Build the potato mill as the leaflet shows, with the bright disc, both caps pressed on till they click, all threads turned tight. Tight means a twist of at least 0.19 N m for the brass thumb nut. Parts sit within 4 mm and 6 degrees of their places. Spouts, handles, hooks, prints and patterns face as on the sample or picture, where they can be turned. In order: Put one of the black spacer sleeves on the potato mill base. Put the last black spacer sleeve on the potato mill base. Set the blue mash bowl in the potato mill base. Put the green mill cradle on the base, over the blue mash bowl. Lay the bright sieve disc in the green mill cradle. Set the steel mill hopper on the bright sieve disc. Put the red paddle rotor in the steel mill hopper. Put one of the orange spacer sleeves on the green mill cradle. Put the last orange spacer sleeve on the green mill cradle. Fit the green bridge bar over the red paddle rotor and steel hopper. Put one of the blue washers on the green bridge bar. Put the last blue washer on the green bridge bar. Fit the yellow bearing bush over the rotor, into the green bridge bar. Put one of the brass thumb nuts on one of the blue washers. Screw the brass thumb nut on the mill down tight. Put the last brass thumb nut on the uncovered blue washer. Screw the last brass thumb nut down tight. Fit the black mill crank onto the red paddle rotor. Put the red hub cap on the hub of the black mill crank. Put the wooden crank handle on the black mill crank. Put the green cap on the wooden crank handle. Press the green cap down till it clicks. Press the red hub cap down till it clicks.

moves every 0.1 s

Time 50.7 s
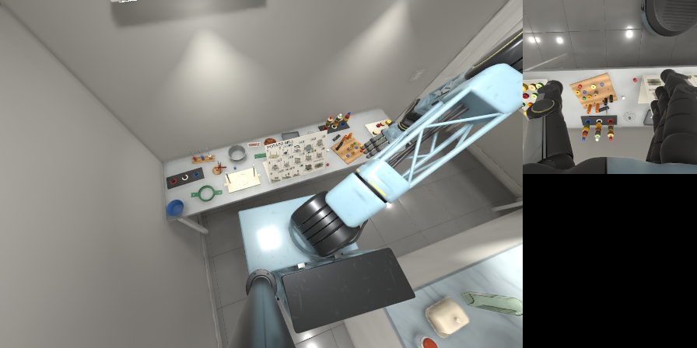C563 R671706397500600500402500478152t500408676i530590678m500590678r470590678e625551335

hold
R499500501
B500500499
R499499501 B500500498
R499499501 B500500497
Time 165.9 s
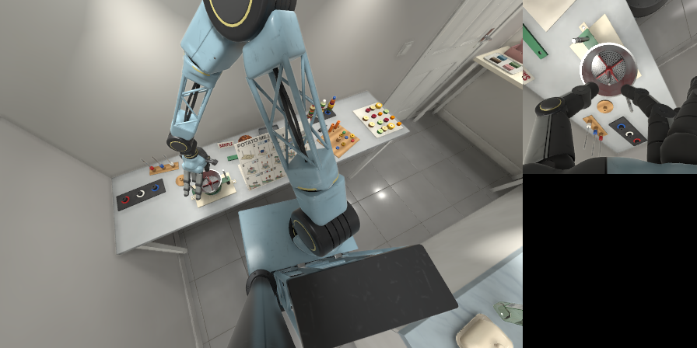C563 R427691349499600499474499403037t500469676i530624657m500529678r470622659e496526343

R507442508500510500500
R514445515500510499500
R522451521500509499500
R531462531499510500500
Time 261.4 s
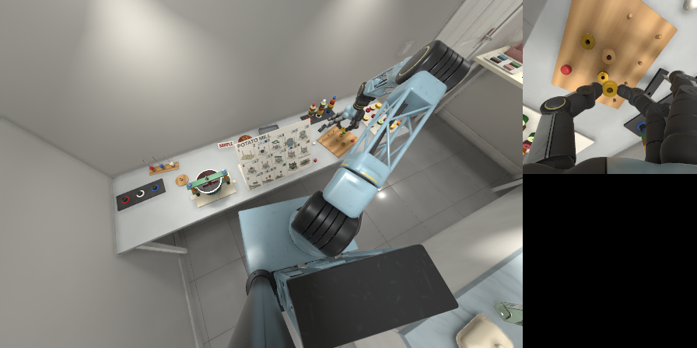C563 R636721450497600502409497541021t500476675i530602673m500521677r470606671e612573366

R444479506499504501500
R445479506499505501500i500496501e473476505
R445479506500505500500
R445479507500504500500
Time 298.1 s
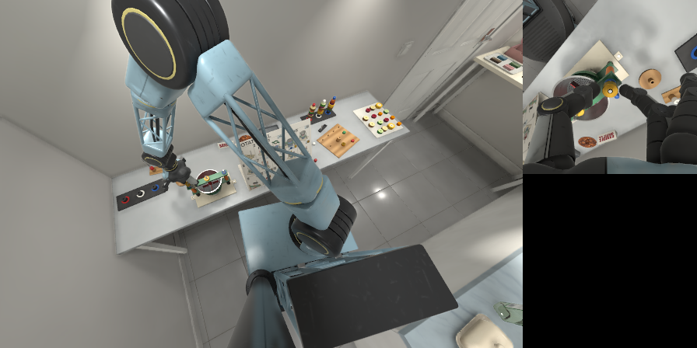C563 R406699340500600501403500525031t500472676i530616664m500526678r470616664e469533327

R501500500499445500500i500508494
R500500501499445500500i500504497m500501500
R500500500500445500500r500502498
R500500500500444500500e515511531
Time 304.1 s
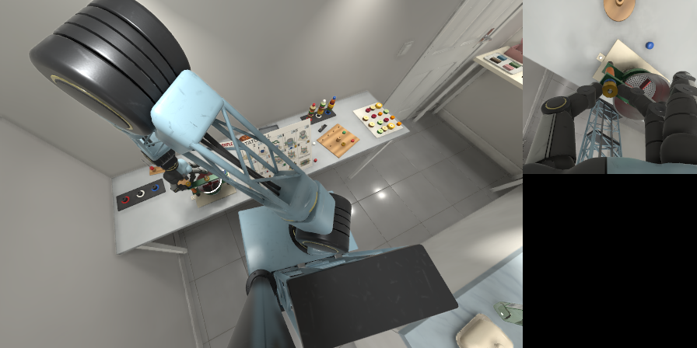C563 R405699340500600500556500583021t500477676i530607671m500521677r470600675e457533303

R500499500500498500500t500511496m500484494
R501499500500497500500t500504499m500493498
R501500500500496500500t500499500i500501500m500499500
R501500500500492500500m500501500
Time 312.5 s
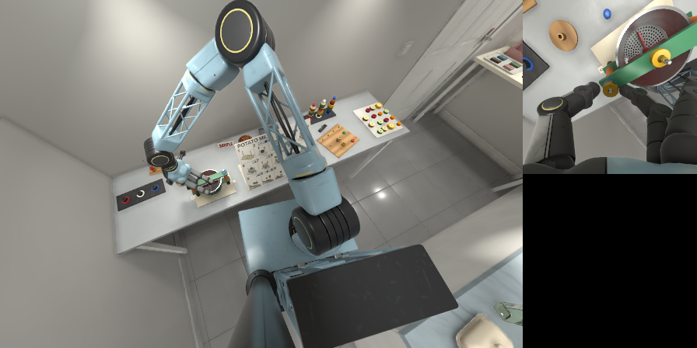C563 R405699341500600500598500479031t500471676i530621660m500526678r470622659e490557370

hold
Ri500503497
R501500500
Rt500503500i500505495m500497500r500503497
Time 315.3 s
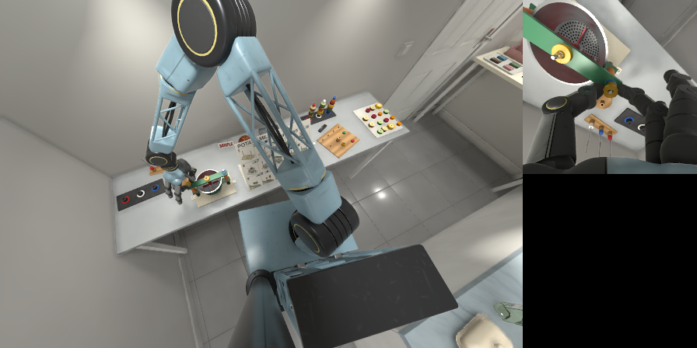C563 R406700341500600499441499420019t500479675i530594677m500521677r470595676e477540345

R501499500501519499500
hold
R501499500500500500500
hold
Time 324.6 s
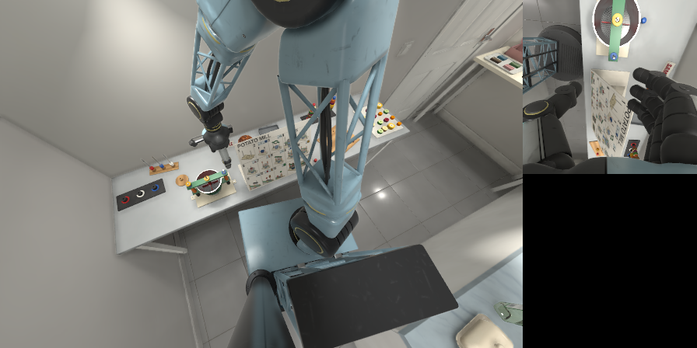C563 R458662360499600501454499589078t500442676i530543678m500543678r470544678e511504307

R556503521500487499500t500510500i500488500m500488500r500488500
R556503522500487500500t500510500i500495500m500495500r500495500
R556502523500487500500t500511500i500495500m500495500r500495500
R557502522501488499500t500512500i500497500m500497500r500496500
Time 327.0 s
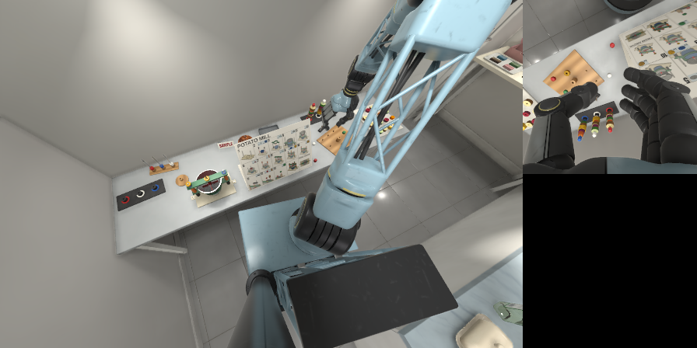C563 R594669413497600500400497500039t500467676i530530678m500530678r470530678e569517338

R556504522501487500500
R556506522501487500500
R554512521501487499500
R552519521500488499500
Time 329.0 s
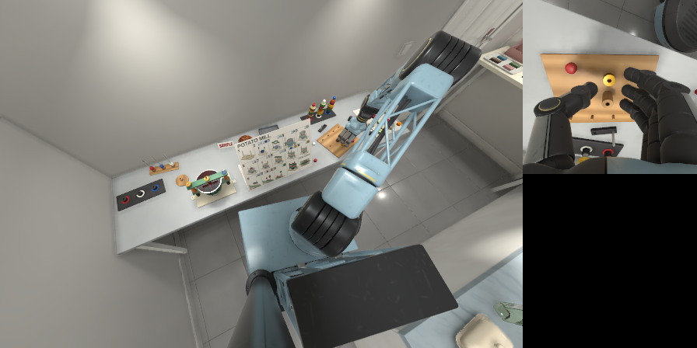C563 R638727430497600498422497438039t500467676i530530678m500530678r470530678e611568364

hold
R499509500
R498520501
R498527500
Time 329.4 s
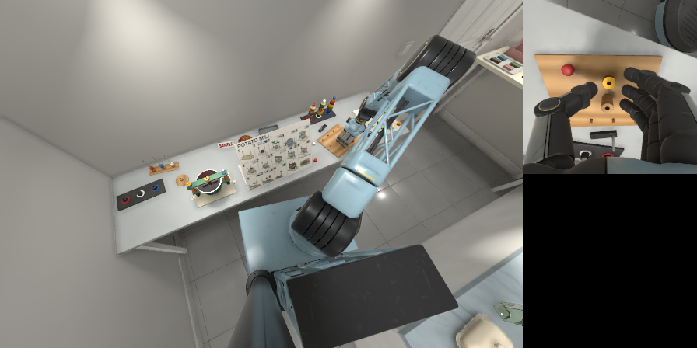C563 R638732430497600498422496438039t500467676i530530678m500530678r470530678e611571365

R500524500
R500514499
hold
hold
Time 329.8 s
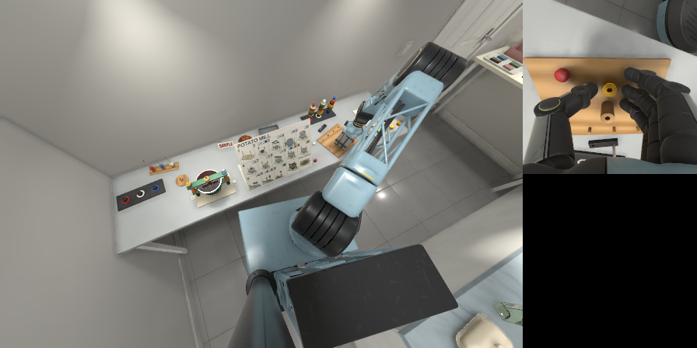C563 R638737430497600498422497438039t500468676i530530678m500530678r470530678e612575367

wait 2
Rt500503500i500497500m500497500r500497500
Rt500506500i500494500m500494500r500493500
Rt500510500i500490500m500491500r500490500
Rt500504500i500497500m500498500r500498500
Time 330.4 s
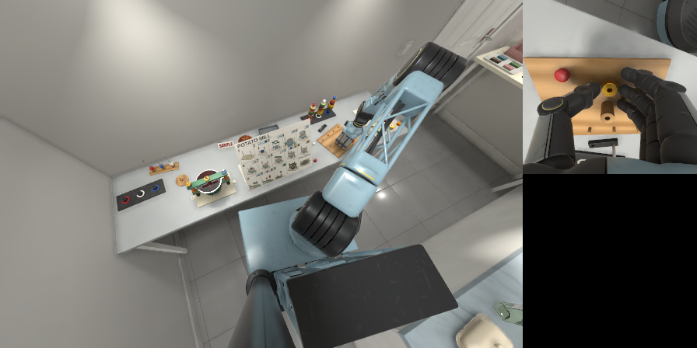C563 R638737430497600498422497438030t500472676i530525678m500525678r470524678e612575367

Rt500503500i500499500m500499500r500499500
Rt500507498i500497499m500496499r500496499
Rt500511496i500494498m500493498r500493498
hold
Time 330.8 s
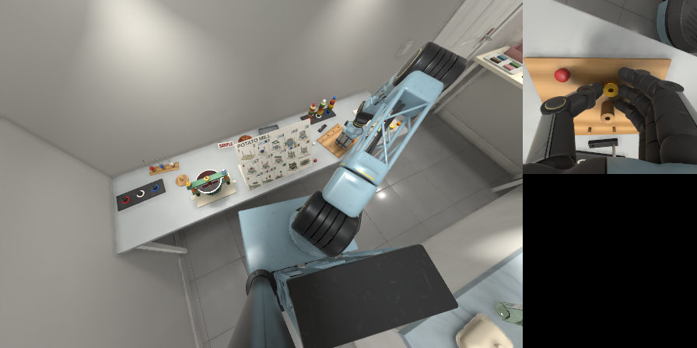C563 R638737430497600498422497438023t500477675i530521677m500523678r470520677e612575367

R500497500i500496499m500493498r500496499
R500491500t500507498m500492498
R500484500m500491498
R500478500m500490498r500499500
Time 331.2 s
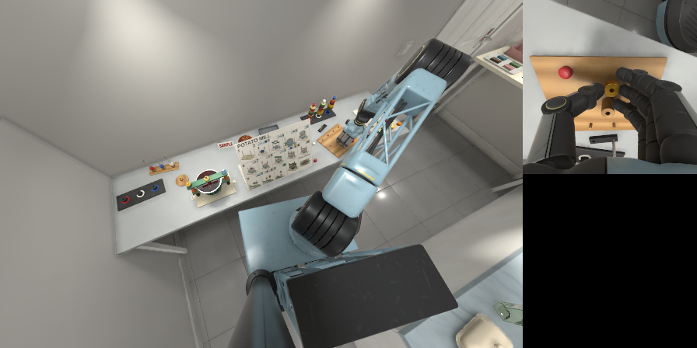C563 R638732430497600498422497438022t500480674i530517676m500525678r470516676e612573366

R500477500i500499500
R500479501m500489497r500499500
R500486500r500499500e494490499
R499493500t500507498i500499500e495495501
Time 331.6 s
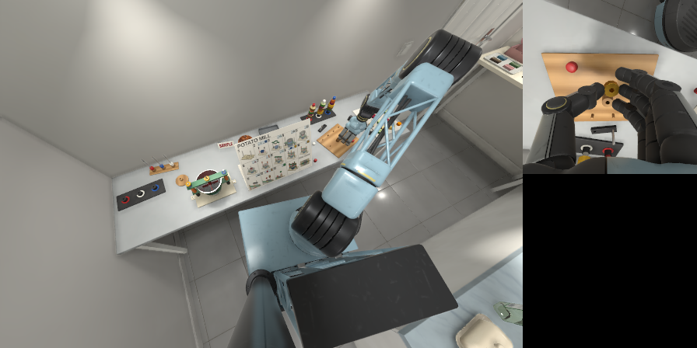C563 R638726430497600498422497438022t500479674i530517676m500525679r470516676e610567364

R499498500r500499500e498499501
hold
hold
R492497495500498500500i500499500m500488496r500499500
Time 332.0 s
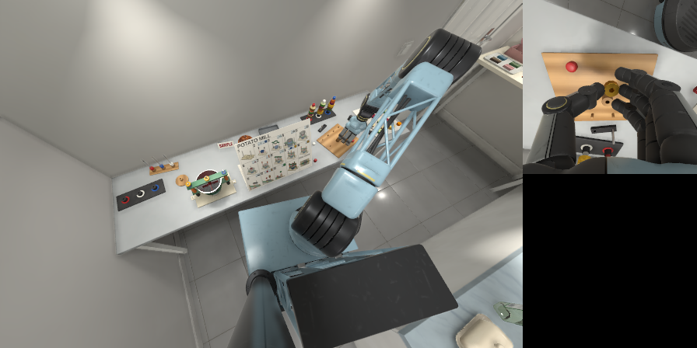C563 R638725430497600498422497438022t500480674i530516676m500525679r470515676e610567364

R481494490500495500500
R468489482500492500500
R459486478500490500500
R453485474499489500500
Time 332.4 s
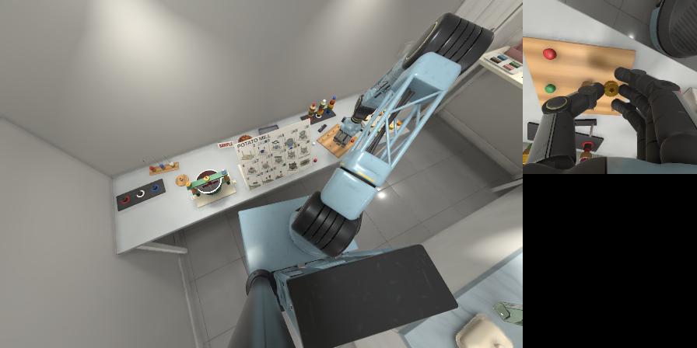C563 R625721423498600498430497429021t500479675i530515676m500524678r470514676e605559362

R451484473499488500500
R451484472499488500500
R451484472500488500500e482472488
R450484472500488501500
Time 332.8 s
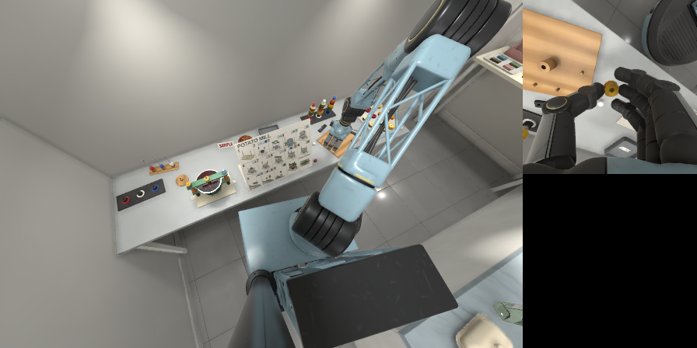C563 R605715412499600498443497418021t500479675i530515676m500524678r470514676e597546358

R450484473499487501500
R451484473499487501500
R450485473499488500500
R451484472499488500500
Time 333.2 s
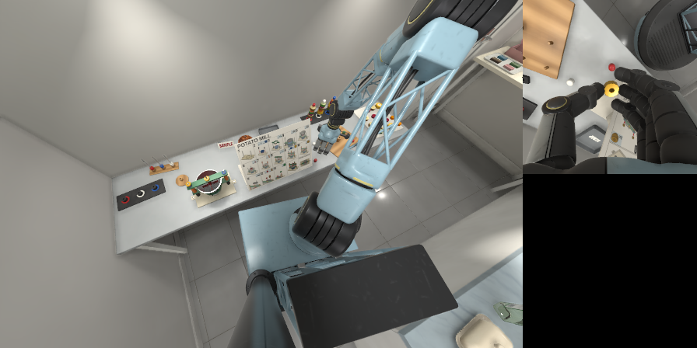C563 R585709401499600497458497409021t500479675i530515676m500524678r470514676e587536354

R450484473499488500500
R450484473499488501500
R450485473500488501500
R451484474500488501500
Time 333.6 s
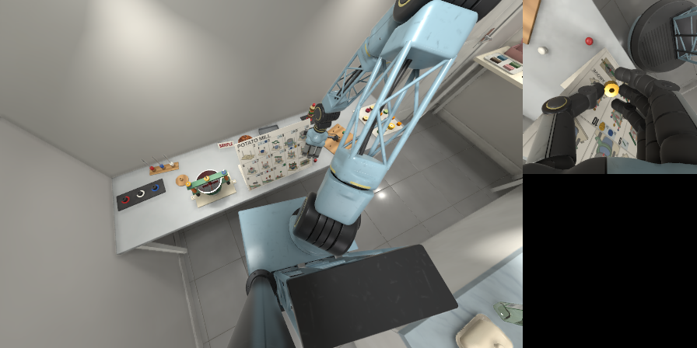C563 R565703390499600497474497404021t500479675i530515676m500524678r470514676e574527350

R449484476499488500500
R448484477499488500500e466483488
R448484478499487500500e466484487
R448483480499488501500e470485486
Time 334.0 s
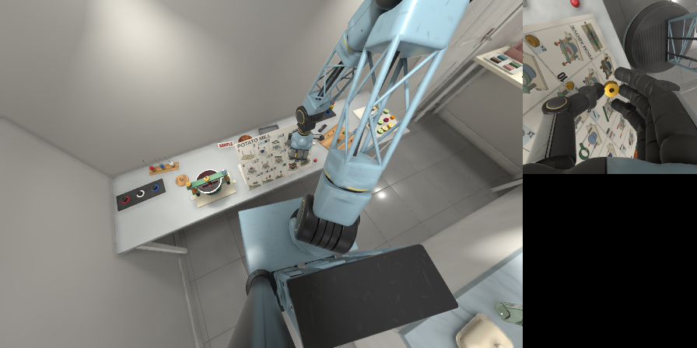C563 R544696381501600497491497400021t500479675i530515676m500524678r470514676e560520345

R448483481499488501500e473487486
R447484483500488501500t500507498m500487496
R446484485500487501500
R445483486500488500500
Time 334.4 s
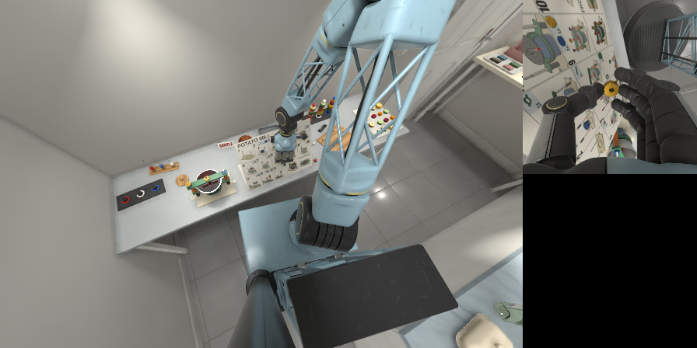C563 R523689374501600497508497400021t500479675i530515676m500524678r470514676e548514339

R446483487499488500500
R445483489499488501500
R446483490499488501500
R445483490500488501500
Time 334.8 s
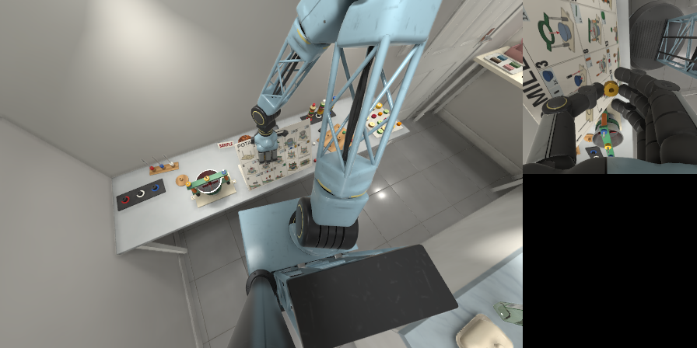C563 R500682370502600497524496403021t500479675i530515676m500524678r470514676e539512335

R445483490500488501500
R444483490500488501500
R445483490499488501500
R445485490499487500500e480502499
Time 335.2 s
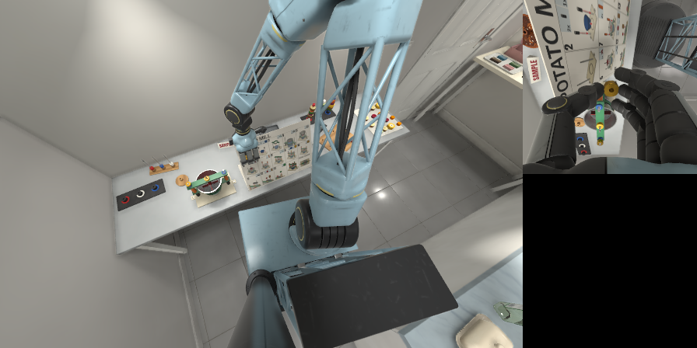C563 R478676366502600497540496409021t500479675i530515676m500524678r470514676e532511332

R445488490500487500500e478504502
R443493490500488501500e475507508
R445500490500488501500
R452513491499489501500
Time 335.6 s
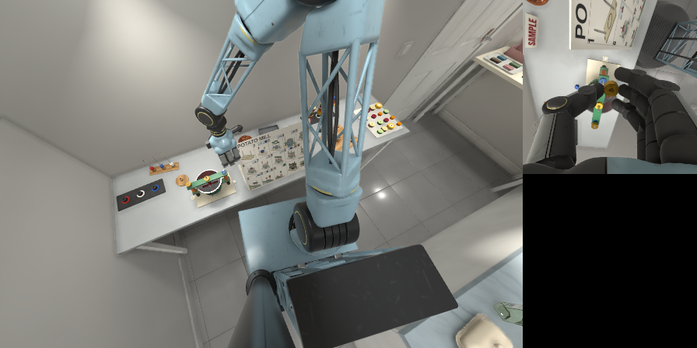C563 R458673362503600497554496416021t500479675i530515676m500524678r470514676e522513335

R462524493500490501500
R478528495500492501500
R490524498500494501500
R498514499
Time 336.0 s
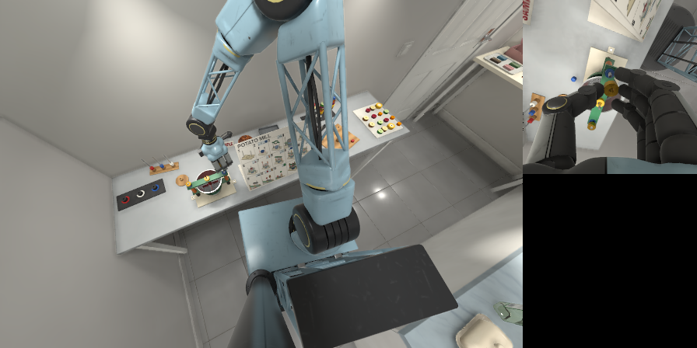C563 R447684360503600497564496423021t500479675i530515676m500524678r470514676e512521344

hold
R501500500
hold
hold
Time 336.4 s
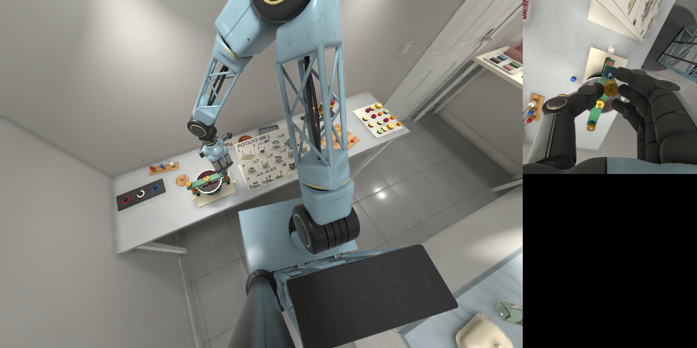C563 R447685360502600497564496423021t500479675i530515676m500524678r470514676e511522345

hold
R500508500499500500500
R501516500498500501500
R501521500
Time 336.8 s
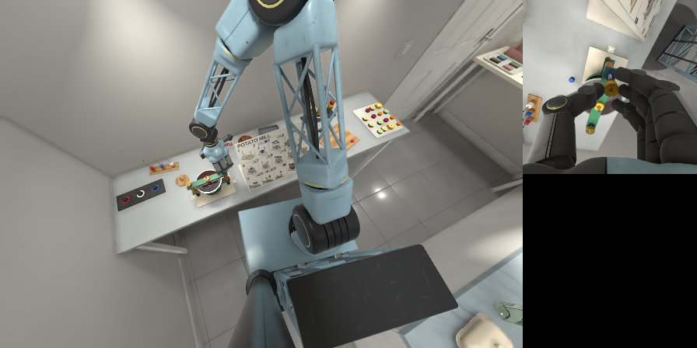C563 R448689360501600495564495423021t500479675i530515676m500524678r470514676e510524347

R501519500
R501515499t500507498i500499500m500486495
R500511500
R500506500
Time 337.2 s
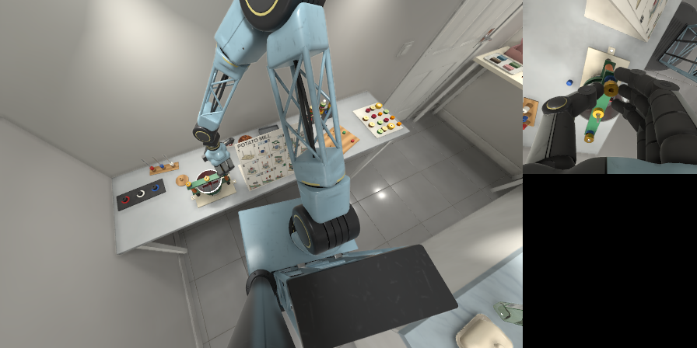C563 R448695360501600495564495423021t500479675i530515676m500523678r470514676e507528351

hold
hold
hold
R501502501
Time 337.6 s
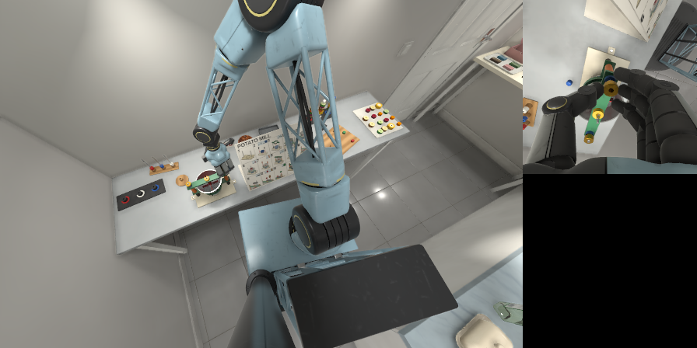C563 R448695360501600495564496423021t500478675i530514676m500523678r470514676e507528351

R500505500
R500507500t500507498i500501500m500488496
R500507500500501500500t500506498
R501504499503508501500
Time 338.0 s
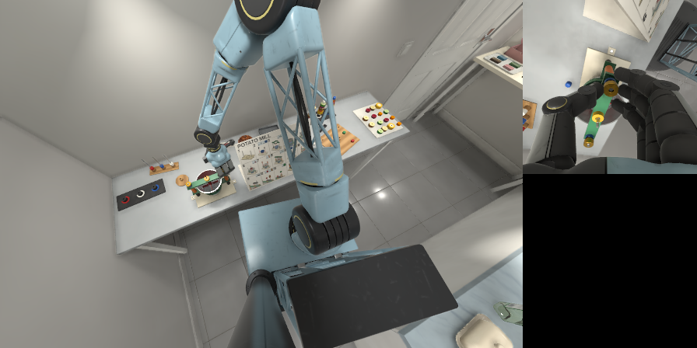C563 R448698360501600495563495422022t500478675i530515676m500523678r470514676e505529352

R501501498505517501500
R500499498505533500500
R501500500502547499500
R501500501501556500500t500509497m500490497
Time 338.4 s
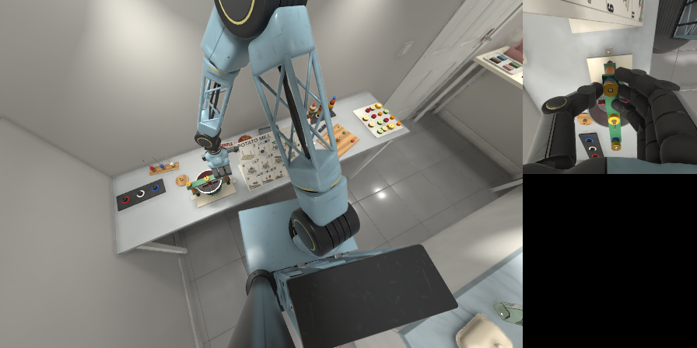C563 R448698360500600500518500402022t500477676i530515676m500522678r470514676e498526344

R501500500500557500500e479494476
R501499500500557500500
R501500500500556499500
R501500499501556499500
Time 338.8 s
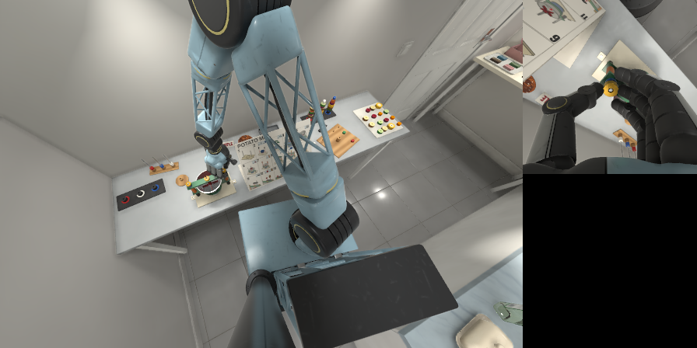C563 R448698360500600500442500418022t500478676i530515676m500523678r470514676e491524335

R501500499501556499500
R501500499501557499500
R501500499500557500500
R501500499500556500500
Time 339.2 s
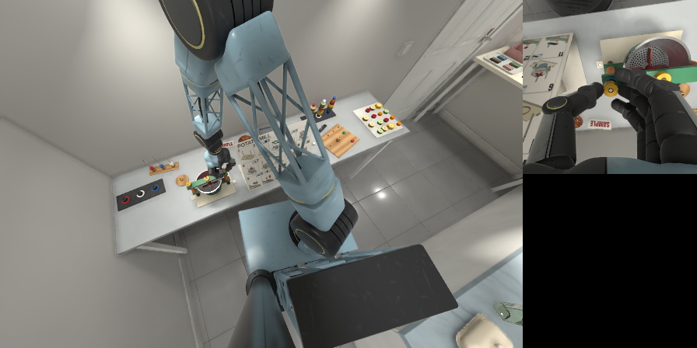C563 R448698359500600500401500484022t500478676i530515676m500523678r470514676e484523328

R501500499500556500500t500507498m500489497
R500500498500556500500
R500500498500557500500
R500500499500557499500e479503477
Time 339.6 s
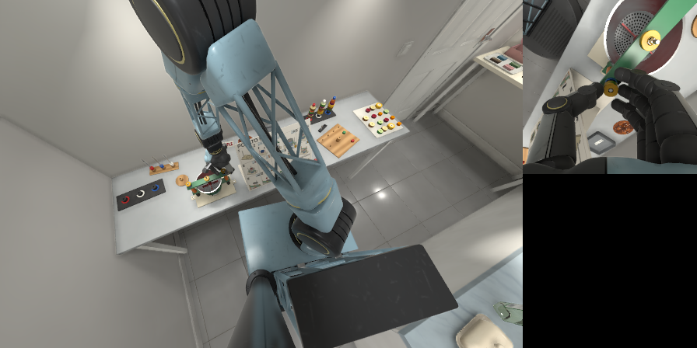C563 R448698359499600500419500559022t500478676i530515676m500523678r470514676e478524321

R500500499500556499500i500500501r500501500
R499500499501556499500t500506498m500490497
R500500499501556500500
R499500499500556500500t500505498i500501500
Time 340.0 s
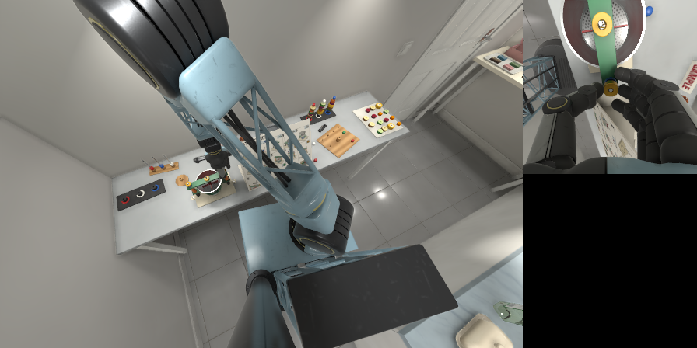C563 R448698359500600500485500599022t500478676i530516677m500523678r470515676e470525312

R499500500500556500500m500491498r500501501e480508477
R499500500500557500500
R499500500501557500500
R500500500500555500500t500506498
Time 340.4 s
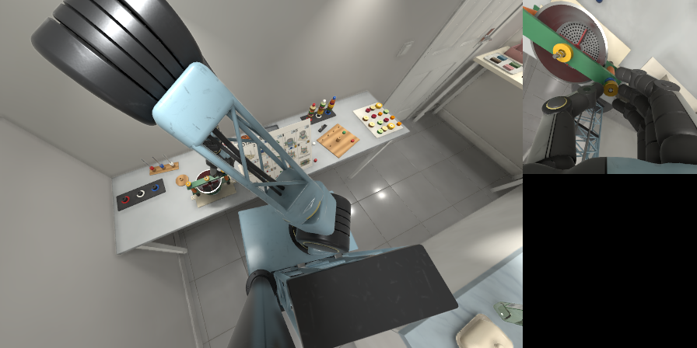C563 R448698359500600500560500580022t500478676i530516677m500523678r470516677e462528303

R499500501500554500500e478513476
R499500501500553500500
R499500501501551500500
R500500501500537500500
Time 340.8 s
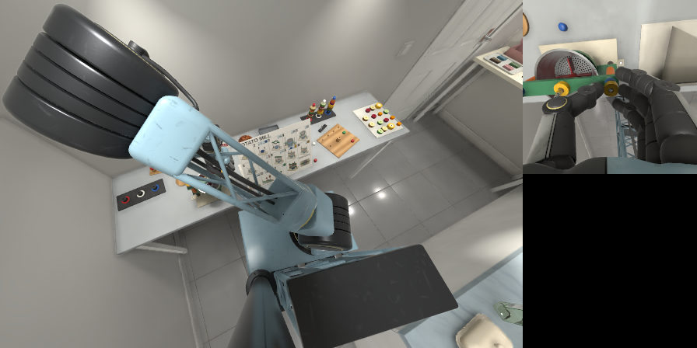C563 R448698359500600500598500520022t500478676i530516677m500523678r470516677e454533294

R500500501500518500500
hold
Rt500504499
hold
Rt500503499m500494498
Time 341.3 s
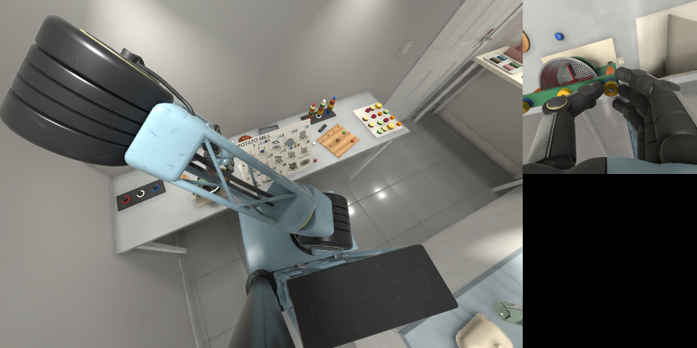C563 R447698359500600500599500512022t500478676i530516677m500523678r470516677e453535292

R500501500500499500500t500501500m500499500
R500502500500497500500t500500499m500501500
R500502500500496500500t500499500i500501500r500501500
R500502500500489500500t500499500i500502500m500501500r500502500
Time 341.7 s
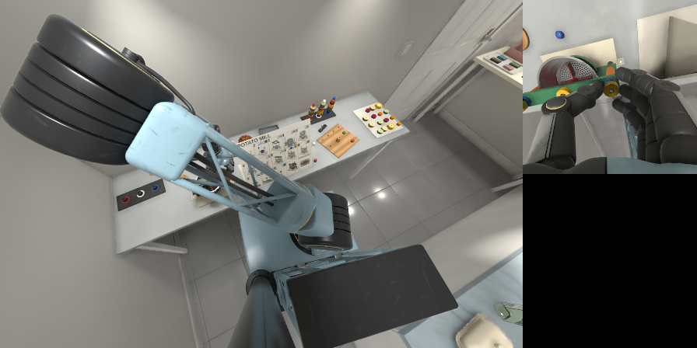C563 R447699359500600500599500516025t500477676i530517677m500525679r470516677e453535293

R501501500500473500500t500498500m500501500e508494511
R501500500500457500500t500495500i500505500m500504500r500505500
R501499499499448500500t500492500i500509501m500507500r500510501
R501499499499445500500t500493500i500510501m500506500r500511501
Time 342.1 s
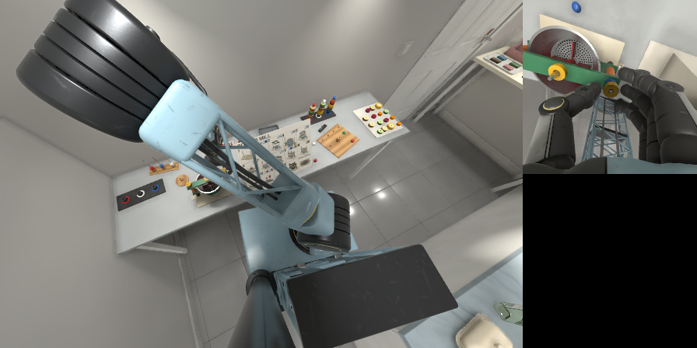C563 R448699359500600500573500569034t500472676i530523677m500530679r470523678e457531299

R501500499499444500500m500502500e520489523
R501500499500443500500m500499499
R502500500500442501500
R502499500499442501500e520492523
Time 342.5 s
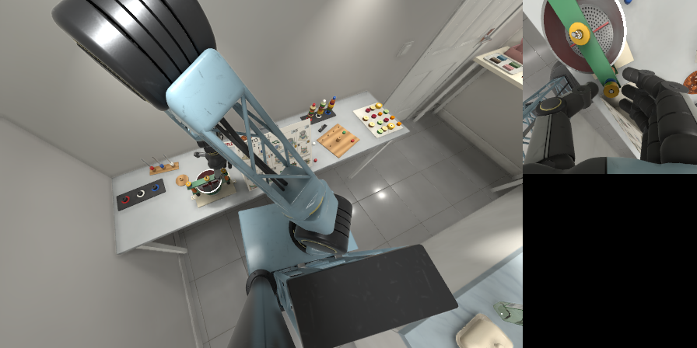C563 R448699359500600500501500600038t500469676i530528678m500530678r470529678e466527308

R502500501499443500500m500499500
R500500500500443500500i500501500
R500500500500442500500
R502499501499442500500
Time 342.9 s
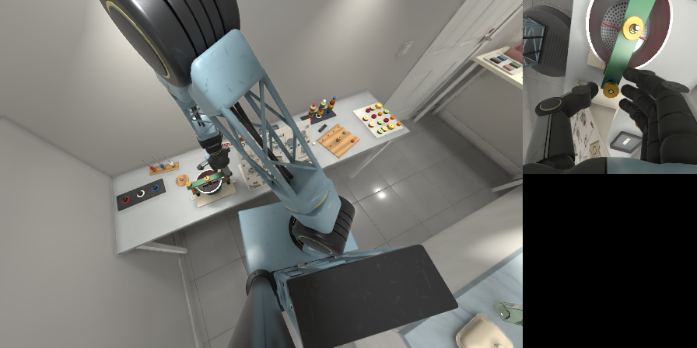C563 R448699359500600501429500570037t500469676i530529678m500529678r470529678e473525316

R501499501499443500500
R500500500500443500500
R500500500500443500500
R501500501499443500500
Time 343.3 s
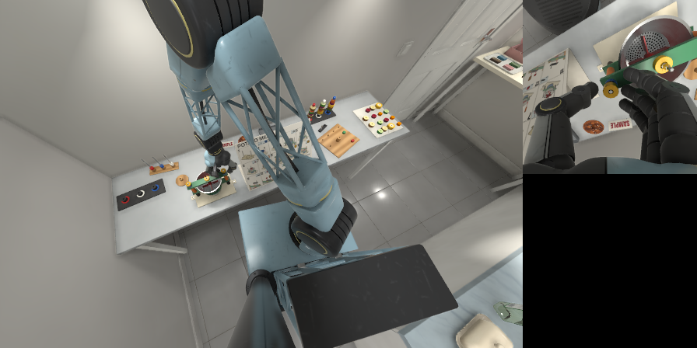C563 R448699359500600501400500497037t500469676i530529678m500529678r470529678e480524324

R500500502499443500500
R500500501499442500500e517501519
R500500500500442501500
R500500500500443501500
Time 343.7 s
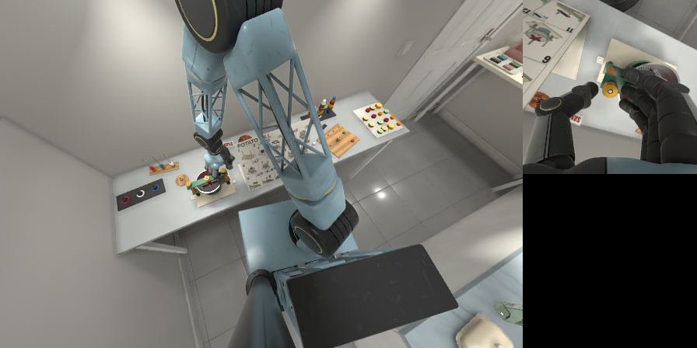C563 R448698359500600500433500426037t500469676i530529678m500529678r470529678e487524332

R500500501500443500500
R499500501499443500500
R499500500499443500500e517504520
R499500500500443501500
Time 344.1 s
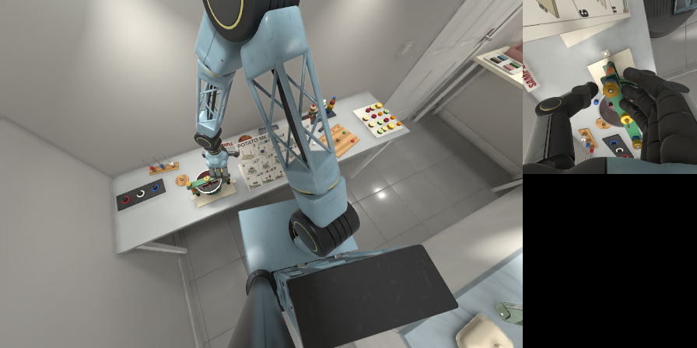C563 R448699360500600500507500400037t500469676i530529678m500529678r470529678e494525340

R499500499500442501500
R499500499500442500500
R500500500500443500500
R500500499500445500500
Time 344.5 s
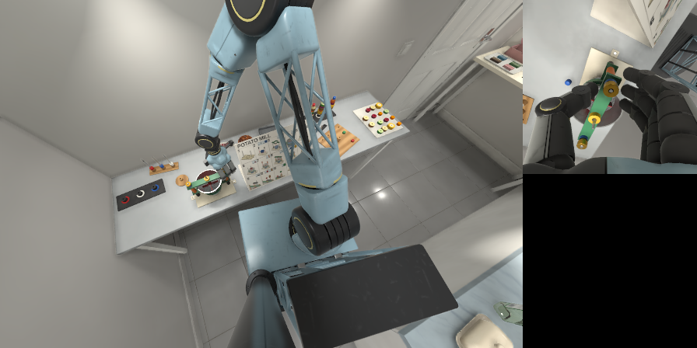C563 R448699359500600501577500436037t500469676i530529678m500529678r470529678e502528348

R500500499499463500500
R500500500499484500500
hold
hold
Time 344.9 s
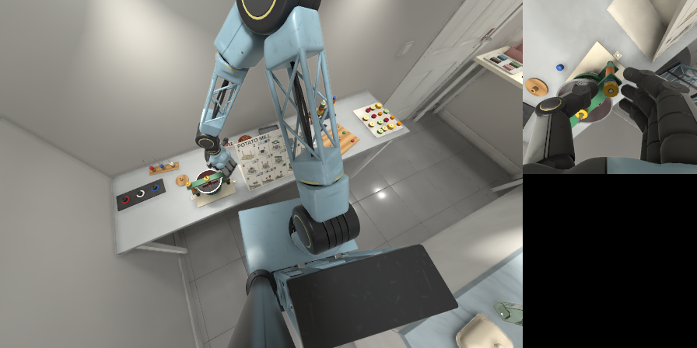C563 R448699359500600500590500456037t500469676i530529678m500529678r470529678e506530353

R500500500500502501500t500502500i500499500m500499500r500498500
R500500500t500505500i500496500m500495500r500495500
R500500500500503500500i500492500r500495500
R500500500500503500500t500505500i500495500m500495500r500495500
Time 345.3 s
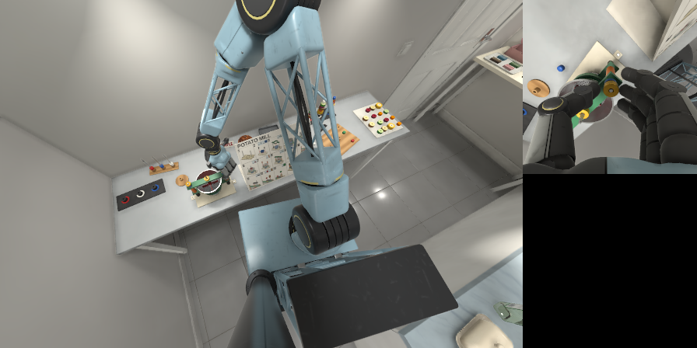C563 R447699359500600500588500453030t500472676i530525678m500526678r470525678e506530353

R500500500500504500500t500505500i500496500m500495500r500495500
R501500500500508500500t500505500i500496500m500499500r500495500
R501500500500525500500t500501499i500500501r500499499e488494487
R500500500500544500500t500504498i500499499m500497499r500499499
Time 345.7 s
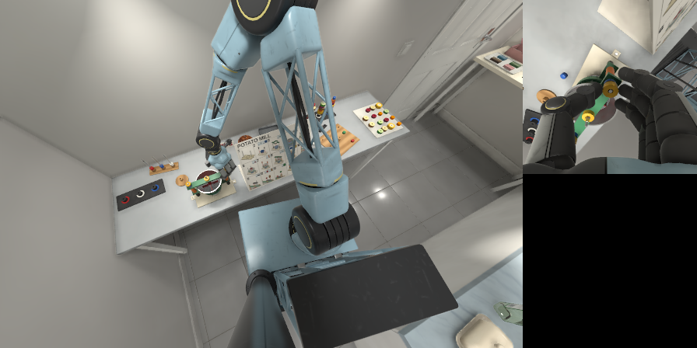C563 R448699359500600500575500434026t500476676i530522678m500525678r470521678e504529351

R500499500500556499500t500509496i500497498m500494498r500497498
R501500500500559499500t500512496i500495498m500493498r500495499
R502500501500559499500t500511496r500496499
R502499500501559500500i500496499m500492498r500496499
